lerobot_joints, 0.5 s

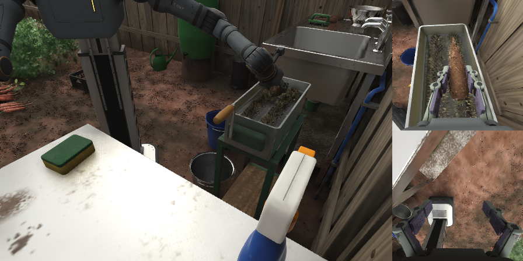R joints 45 4 63 3 -109 -2, 619 -250 873, 0 0 -100, 0 -100 0, 106. L joints -2 65 80 19 -105 -64, 309 713 894, -43 64 -63, 80 60 6, 35. Torso joints 691. Camera 1052 259 1280, -79 14 -60, 16 99 1
{"right_j1.pos": 45.4, "right_j2.pos": 4.3, "right_j3.pos": 63.4, "right_j4.pos": 3.3, "right_j5.pos": -108.9, "right_j6.pos": -2.0, "right_grip.pos": 100, "left_j1.pos": -2.4, "left_j2.pos": 65.5, "left_j3.pos": 80.1, "left_j4.pos": 19.5, "left_j5.pos": -104.5, "left_j6.pos": -63.8, "left_grip.pos": 33, "t1.pos": 690.6}

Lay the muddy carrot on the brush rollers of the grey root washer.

{"right_j1.pos": 45.4, "right_j2.pos": 4.3, "right_j3.pos": 63.3, "right_j4.pos": 3.2, "right_j5.pos": -108.8, "right_j6.pos": -2.0, "right_grip.pos": 100, "left_j1.pos": -13.4, "left_j2.pos": 72.3, "left_j3.pos": 79.8, "left_j4.pos": 28.5, "left_j5.pos": -102.1, "left_j6.pos": -58.6, "left_grip.pos": 24, "t1.pos": 690.6}
